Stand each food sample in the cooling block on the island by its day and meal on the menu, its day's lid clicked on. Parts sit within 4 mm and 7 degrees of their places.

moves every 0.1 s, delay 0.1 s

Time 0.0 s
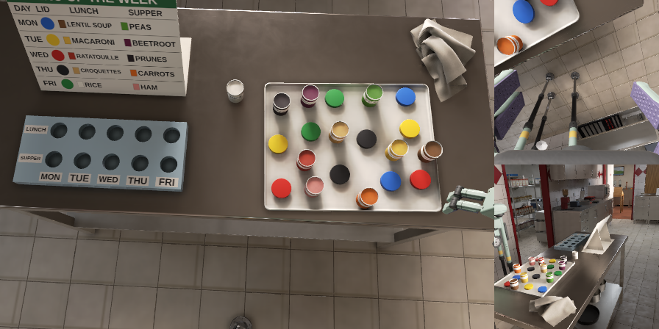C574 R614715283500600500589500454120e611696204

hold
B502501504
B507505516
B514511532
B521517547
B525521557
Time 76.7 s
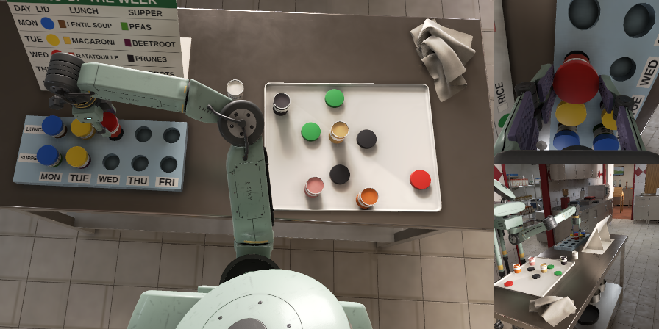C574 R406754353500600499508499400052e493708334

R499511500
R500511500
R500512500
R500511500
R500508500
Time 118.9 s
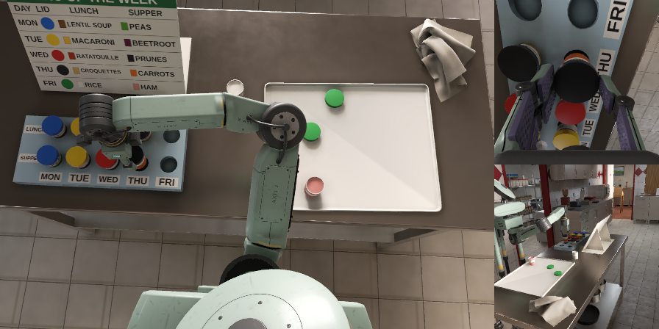C574 R424752331500600500508500400052e514706332

R500511500
R500512500
R500512500
R500510500
R500507500
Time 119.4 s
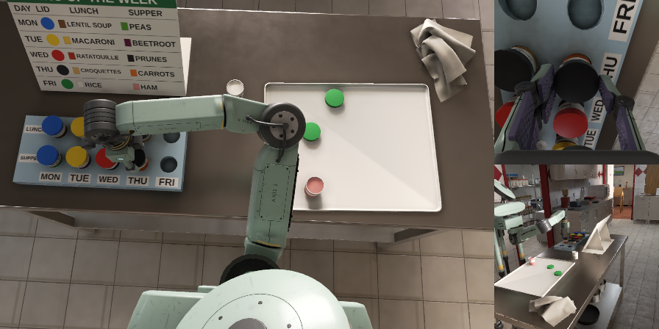C574 R424759331500600500508500400052e514709333

R500504500
hold
hold
R500502500500500500514
hold
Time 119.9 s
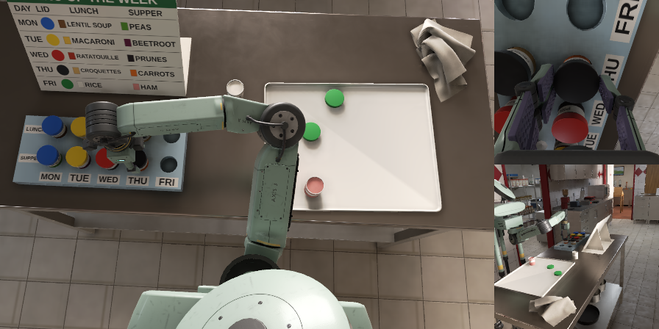C574 R424761331500600500508500400056e514709333

hold
hold
hold
hold
R501492500
R503478501
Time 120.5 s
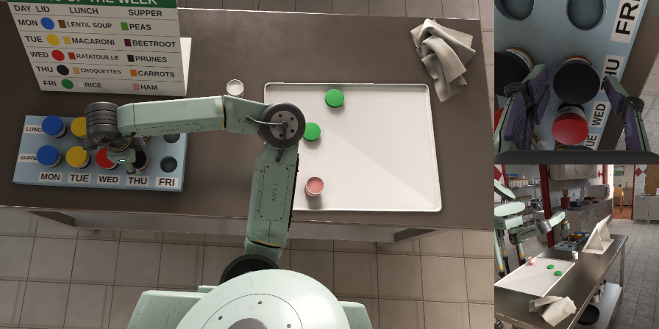C574 R424760331500600500508500400066e514709333

R515472505500503500500
R533477513500510500500
R548486519500515500500
R552493520500515500500
R554497520499516499500
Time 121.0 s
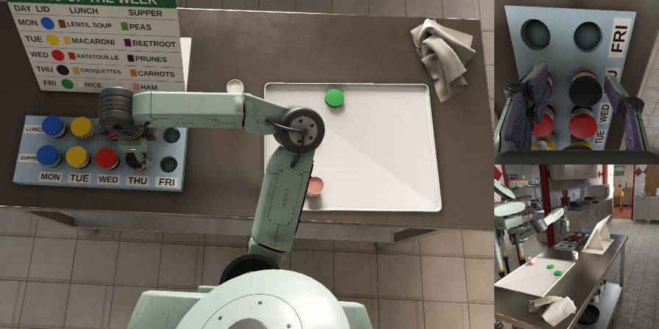C574 R440750336499600500492500400066e531706326

R552499520499516499500
R553500520500516499500
R552500520500516500500
R553500520500516500500
R553500521500516499500
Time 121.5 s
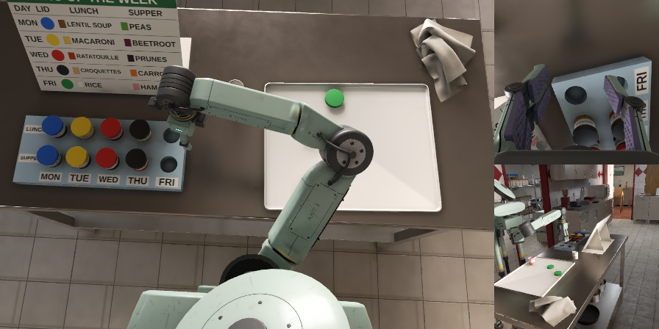C574 R471749348499600500461500408066e553708314

R552500520500516499500
R552500520500516499500
R552500520500516499500
R553500521500516499500
R552501520500515500500
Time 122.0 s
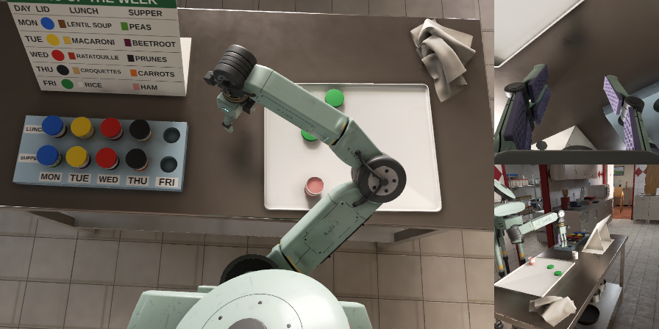C574 R499749358499600500435499424066e567711301

R552501520500515500500
R552502520500516499500e513506486
R552503520501516499500
R551505520501516499500
R552508520500516499500
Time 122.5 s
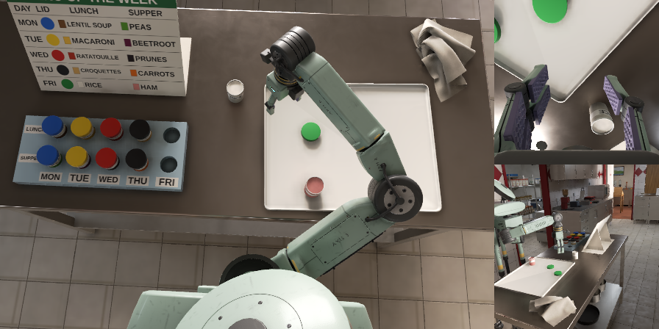C574 R528751368499600500416499446066e573714294

R552511521500516499500
R550514520500515500500
R547520518501515499500
R543528517501516499500
R532531513501514499500
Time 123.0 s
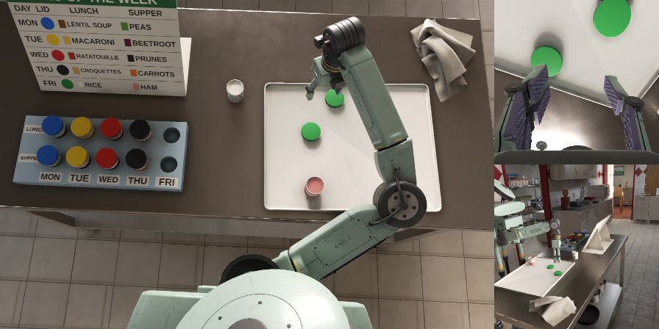C574 R552759377499600500405499470066e576719292

R517529508501511499500
R506521503501507499500
R501510501
hold
hold
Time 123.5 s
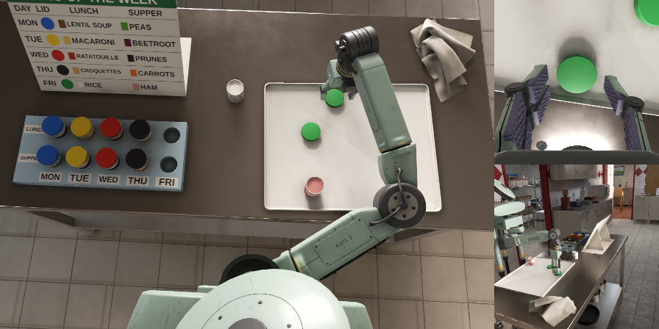C574 R559769379500600500401500483066e577723292

hold
R500506500
R500513500
R500514500
R500510500
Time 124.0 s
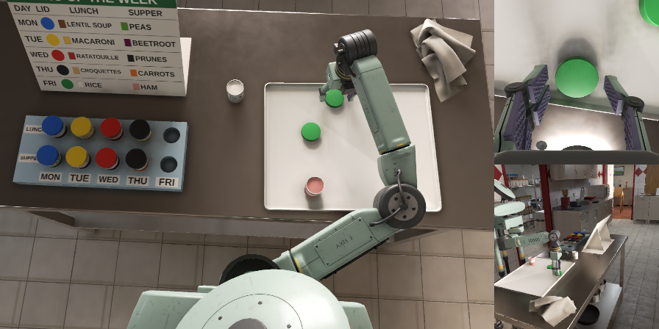C574 R559774379500600500401500483066e578725292

R500505499
hold
hold
R499500500500500500474
hold
hold
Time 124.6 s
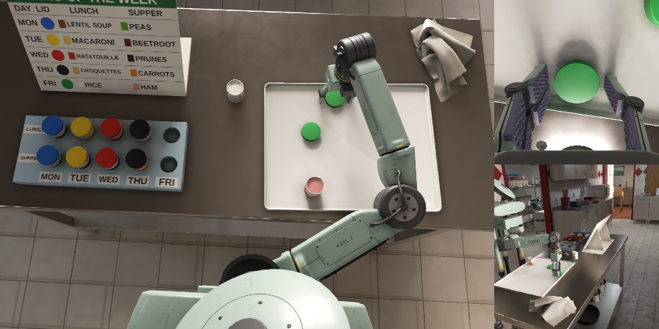C574 R559775379500600500401500483065e578725291

hold
hold
hold
hold
hold
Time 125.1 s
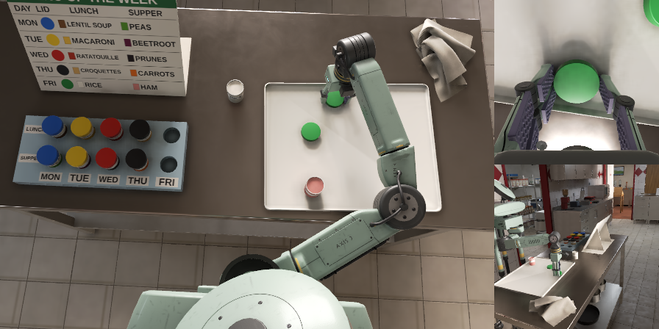C574 R559775379500600500401500483052e578725291

hold
hold
R496486500
R490473501500499500500
R478467501500493500500
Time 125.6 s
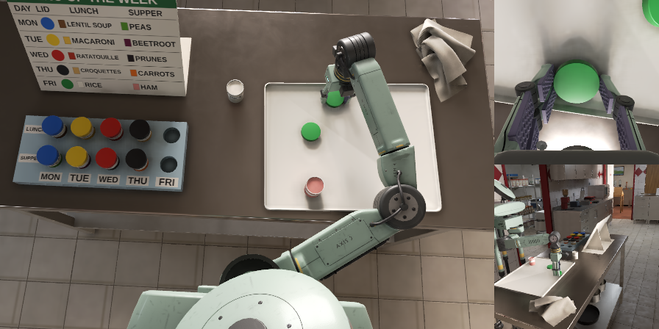C574 R558771379500600501401500483052e577722292

R466470501499487500500
R457475501499483500500
R454482501500482500500
R452487501500482501500
R449490501500481501500
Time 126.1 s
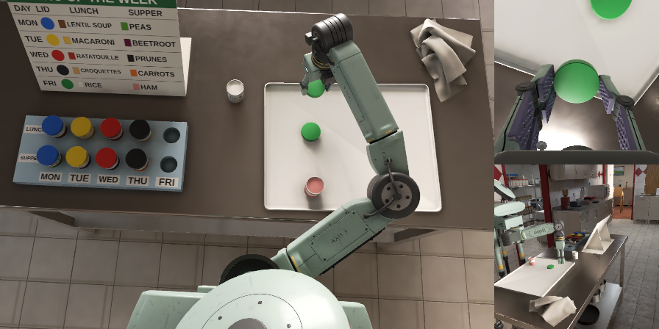C574 R538758380500600500409501458052e570716299

R448493501500481500500
R449494501500482500500
R449496501500482500500e480502522
R450498501500482501500
R450499501500482501500
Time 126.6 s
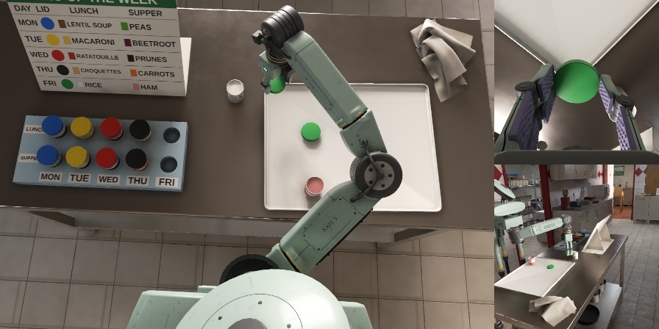C574 R508754381500600500431500427052e560716311

R453499501500483500500
R461500500500486500500
R471500500500490501500
R485500500500494501500
hold
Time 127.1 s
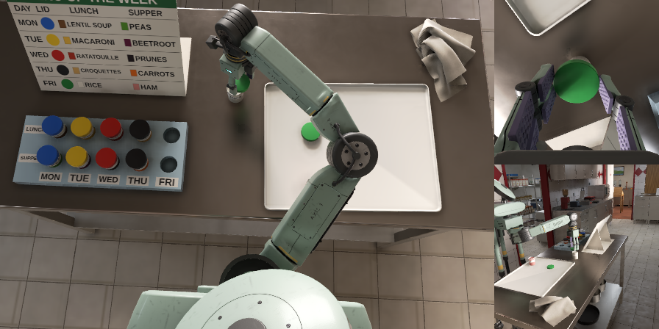C574 R490754382500600500449500414052e551715319

hold
hold
R500500500
R499501500
R498509502
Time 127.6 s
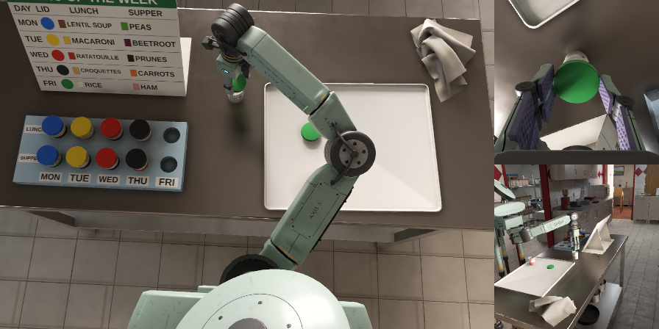C574 R489754382500600500450500414052e551715319

R497516503
R497518502
R498514501
R500512500
R500512500
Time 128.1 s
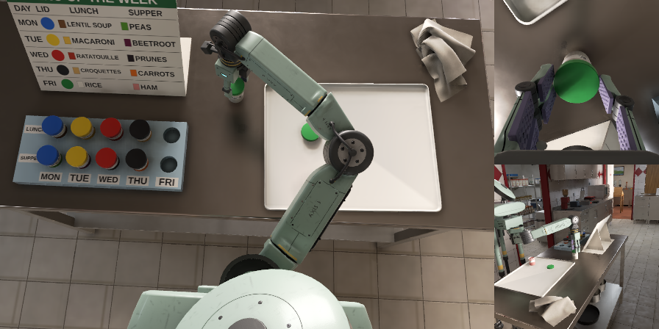C574 R488763383500600500450500414052e551719320

R500512500
R500512500
R500513500
hold
R500506500
R500499500
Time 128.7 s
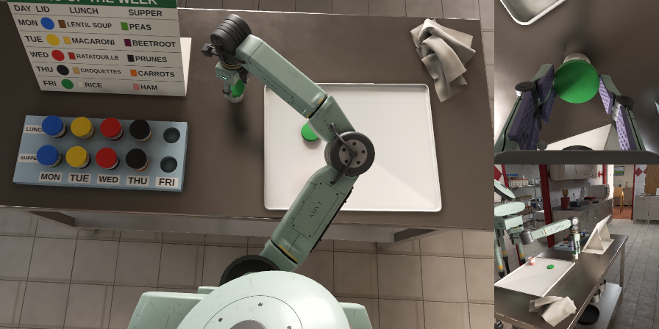C574 R488763383500600501450501414052e552720320

R500491500
R500485500
R500488500
hold
R500499500
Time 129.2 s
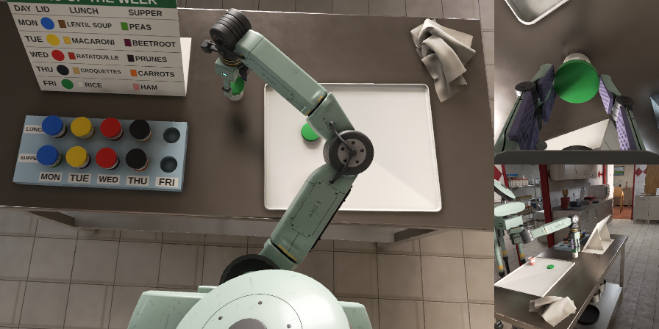C574 R488759383500600500450500414052e551717320

hold
hold
hold
hold
R493492494500499500500
R484484487500497500500
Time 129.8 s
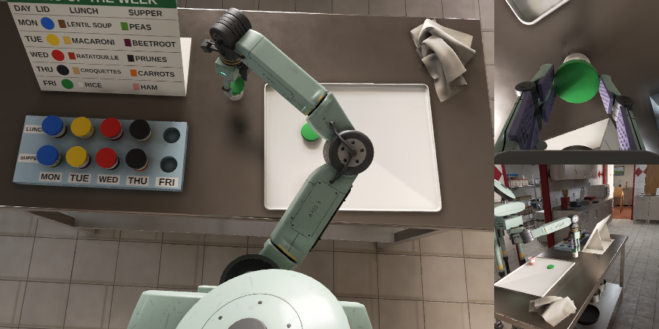C574 R488759382500600500450500414052e550717320

R472483479500492500500
R464487472500489500500
R461492469500488500500
R460494468499488500500
R459495468499487500500
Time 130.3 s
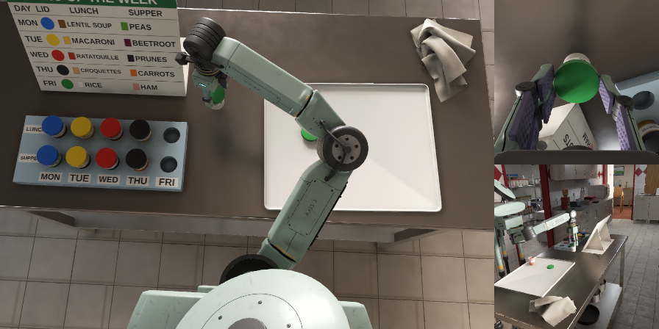C574 R471752369500600500465500406052e544712323

R459497468500488500500
R459498468500488500500
R463499471499489500500
R470499476499491501500
R479499484500493501500
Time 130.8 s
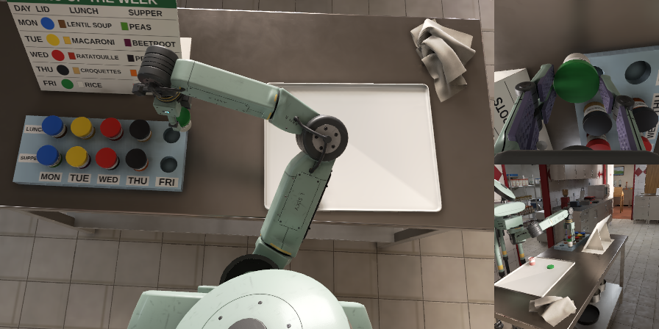C574 R448751353500600500487500401052e533710328

R488499491
R496500497
hold
hold
hold
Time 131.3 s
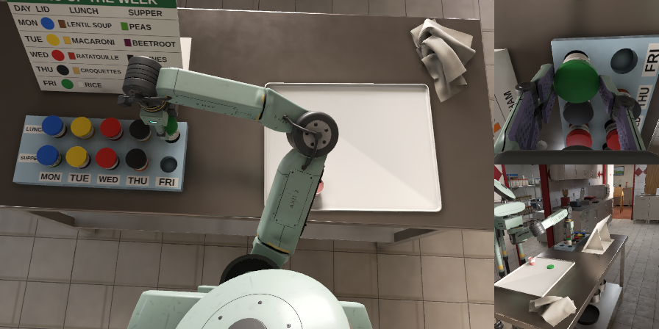C574 R445751350500600500491500400052e531710328

R499506500
R498512501
R498513501
R499511500
R500511499
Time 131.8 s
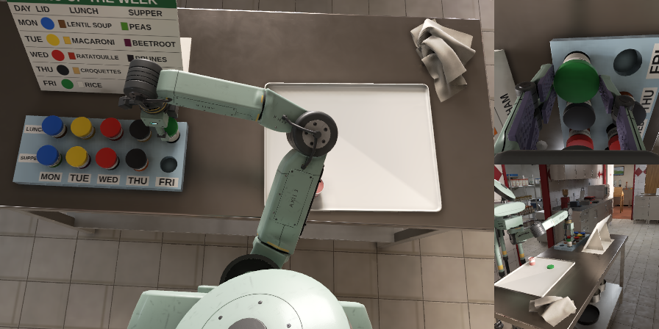C574 R445755351500600500490500400052e531712329

R500512500
R500511500
R500508500
R500504500
hold
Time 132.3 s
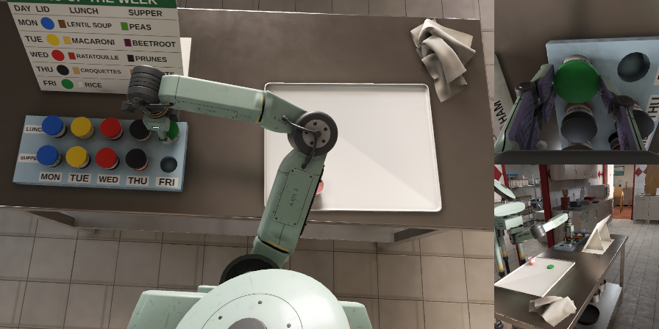C574 R445760350500600500490500400052e531714330

hold
R500502500500500500514
hold
hold
hold
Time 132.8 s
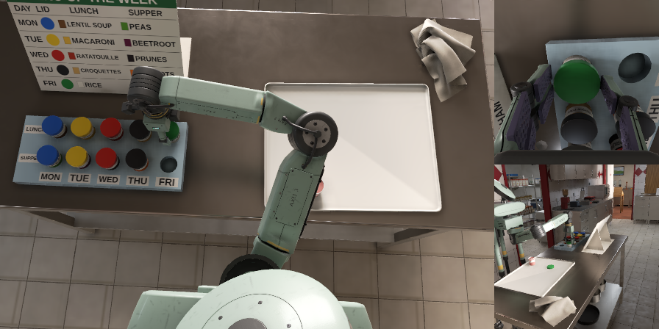C574 R445761350500600500490500400066e532714330

hold
hold
R503493501
R508482501
R521479501
R539486502e531502487
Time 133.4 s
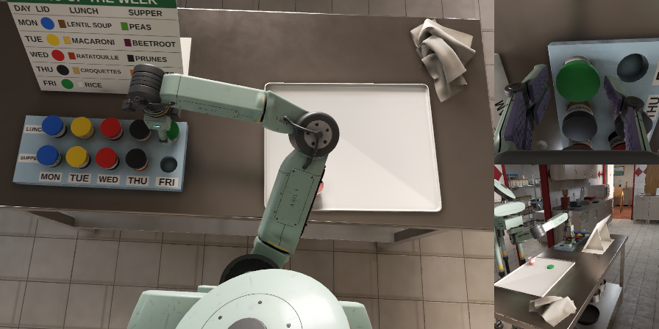C574 R447756351500600500490500400066e535712328

R552495503
R556499504
R556500503e543495468
R555500503e540492465
R555500503
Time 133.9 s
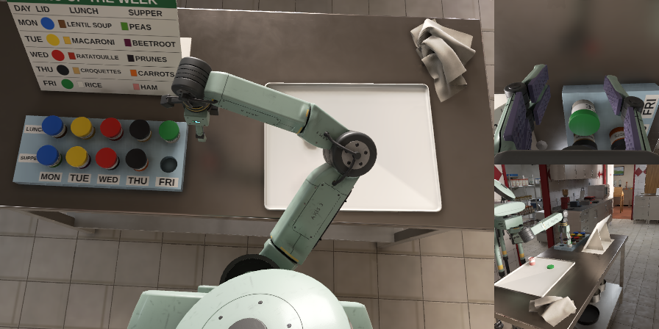C574 R475754352499600501490500400066e557713313

R555500503
R555501503e530496464
R555501503e527493462
R555502503
R555504503e520501467
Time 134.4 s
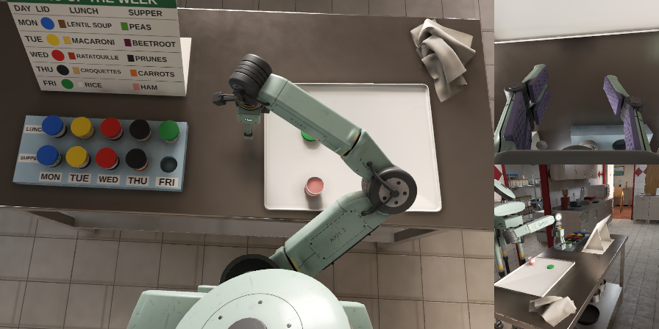C574 R504754352499600500491500400066e573714294

R555507504e518496464
R555509503e516501468
R553516503
R548523503
R536527502
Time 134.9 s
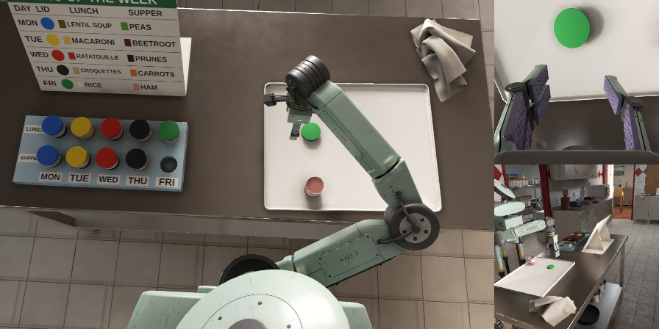C574 R535761354499600500491500400066e582718278

R522526501
R508519501
R502509500
R500502500
hold
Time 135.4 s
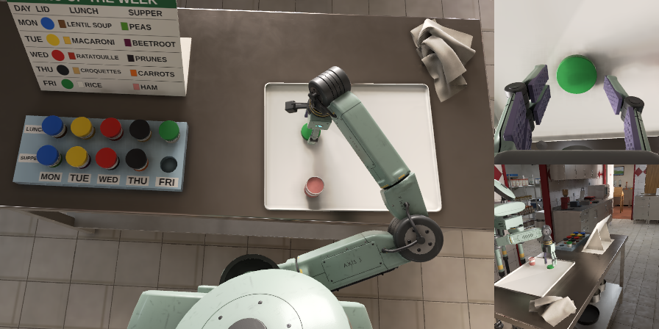C574 R541769354500600500490500400066e584723275

hold
R500507500
R500513500
R500513500
R500509500
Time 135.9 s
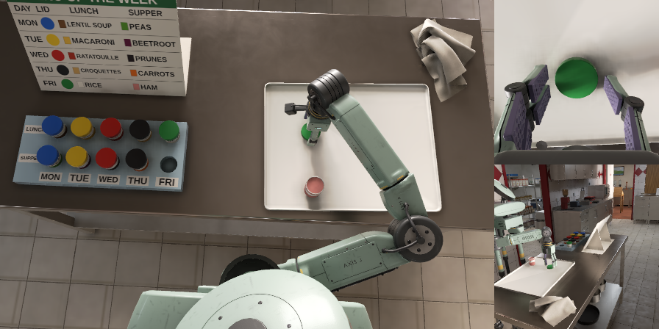C574 R541773354500600500490500400066e584725275

R500505500
hold
hold
R500500500500500500474
hold
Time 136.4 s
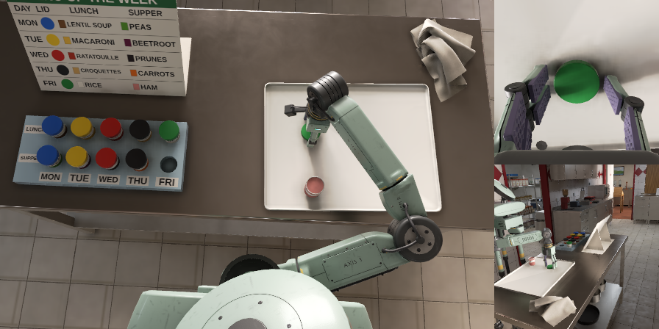C574 R541775354500600500490500400065e584726275

hold
hold
hold
hold
hold
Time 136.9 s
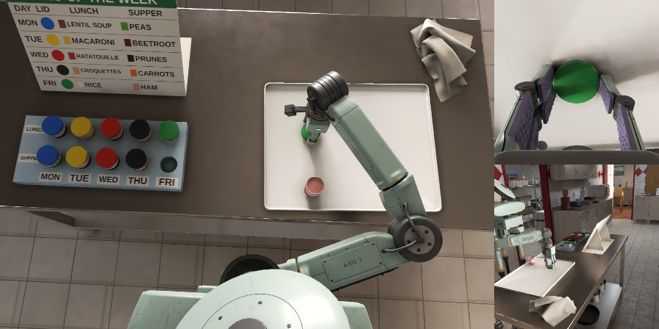C574 R541775354500600500490500400052e584726275

hold
hold
hold
R500488498
R500476494
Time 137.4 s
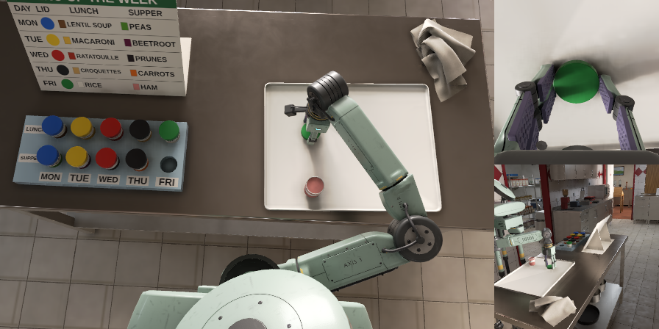C574 R541771353500600500490500400052e584725275

R500467485
R501464475e500475477
R502469465e500470465
R501477458e501478461
R501484455
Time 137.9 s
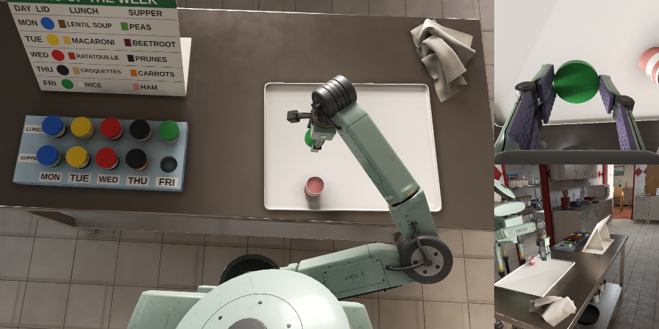C574 R541757339500600501490501400052e584713261

R501489453
R502493454
R502496455
R501498464
R501500474e496497472
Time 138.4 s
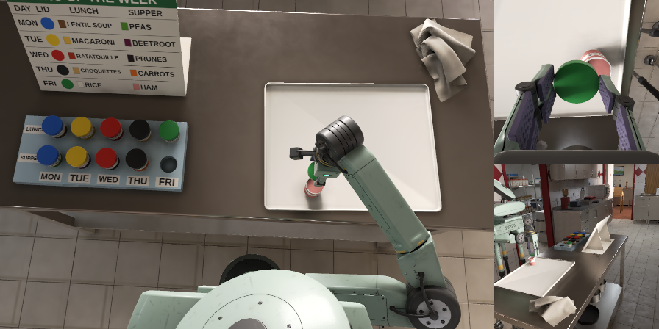C574 R541753316500600501490501400052e585715240

R500501487e495492484
R500500496
hold
hold
R498509500
